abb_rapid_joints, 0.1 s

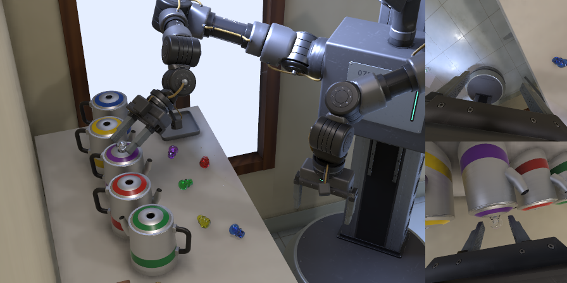R joints -39 107 48 121 -60 -39 147, 572 -532 957, 82 -32 -48, 36 93 -1, 52. L joints 132 -11 -129 82 -46 46 -172, 527 -28 902, 0 0 -100, 0 -100 0, 110. Torso joints 537. Camera 1614 251 1917, -71 -37 -60, -45 89 -1
T_ROB_R: MoveAbsJ [-38.8,107.2,48.1,121.0,-60.1,-39.4,146.6], vmax, fine, tool0;
T_ROB_R: g_MoveTo 52.3;
T_ROB_L: MoveAbsJ [131.9,-11.2,-129.1,82.4,-46.1,46.5,-172.4], vmax, fine, tool0;
T_ROB_L: g_MoveTo 110.0;
Set_torso [536.7];

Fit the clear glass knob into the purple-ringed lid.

T_ROB_R: MoveAbsJ [-34.8,107.7,48.7,123.1,-65.6,-37.2,150.6], vmax, fine, tool0;
T_ROB_L: MoveAbsJ [131.9,-11.1,-129.1,82.5,-46.0,46.4,-172.3], vmax, fine, tool0;
